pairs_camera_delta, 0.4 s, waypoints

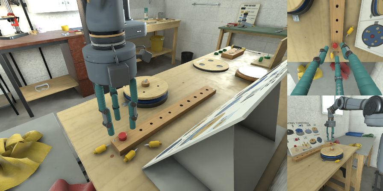R -61 71 397, 2 84 54, 99 6 -13, 49. Base. Camera 1213, -3 -84 -54

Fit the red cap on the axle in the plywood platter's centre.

position x=+1 y=+8 z=+7 rotation rx=-0.2 ry=+0.0 rz=+0.0 grip=-9
